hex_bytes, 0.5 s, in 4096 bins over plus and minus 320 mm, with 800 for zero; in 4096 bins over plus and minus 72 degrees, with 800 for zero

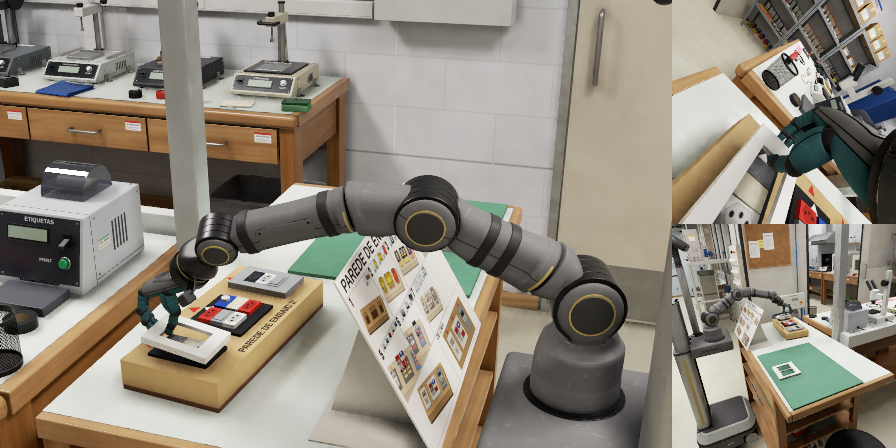R -287 696 1274, -5 99 13, -91 -10 41, 18, tips 13 25 104, 17 55 105, 3 56 105. Base. Camera 793, 0 38 93, 100 0 0

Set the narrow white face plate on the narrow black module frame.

8047F28377EB7FE7CCF52800800800800800800800800800800800800
